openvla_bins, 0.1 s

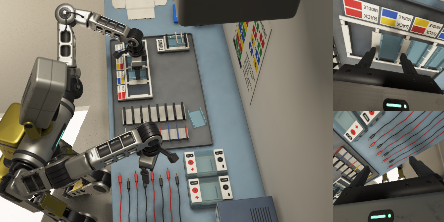R -51 187 1465, 0 56 83, -29 79 -54, 110. L -131 -183 1932, 0 56 83, -10 -82 56, 69. Base. Camera 1559, 0 -56 -83

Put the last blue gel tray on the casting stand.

128 128 128 128 128 128 255 138 130 116 128 135 138 159 128 128 128
